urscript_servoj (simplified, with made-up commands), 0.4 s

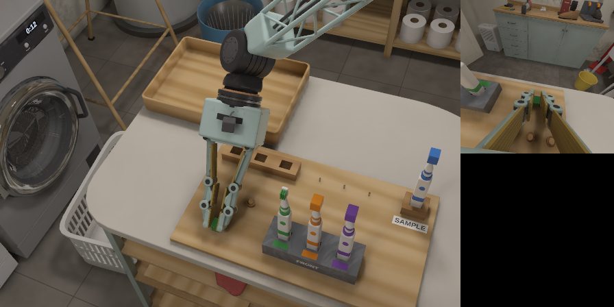R joints -1 59 79 55 60 51, 944 246 927, -4 70 -71, 100 6 0, 17. Torso joints 159. Camera 629 723 1839, 30 -55 -78, -91 -40 -8
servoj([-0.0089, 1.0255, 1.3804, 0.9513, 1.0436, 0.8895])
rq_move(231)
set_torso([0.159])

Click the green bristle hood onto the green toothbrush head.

servoj([-0.0073, 1.0100, 1.3809, 0.9471, 1.0606, 0.9047])
rq_move(242)
